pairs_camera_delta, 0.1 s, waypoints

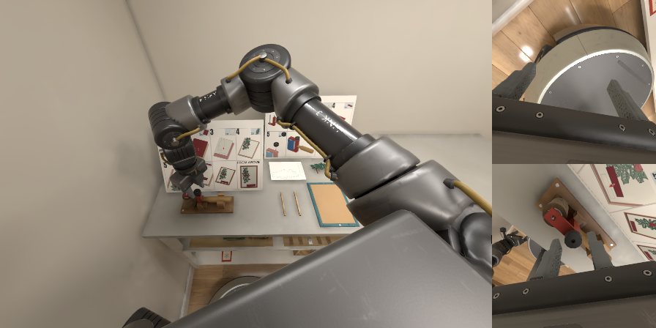R -178 92 591, 0 66 75, 51 -65 57, 40. L -257 790 726, 17 49 85, 70 -67 25, 110. Head -22 49. Camera 1445, 0 -66 -75

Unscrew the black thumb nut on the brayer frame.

R: position x=+0 y=+2 z=+2 rotation rx=-0.1 ry=+34.5 rz=+39.3 | L: position x=+1 y=-1 z=+0 rotation rx=+0.0 ry=+0.0 rz=+0.1 | head pan=+0.3 tilt=+0.1
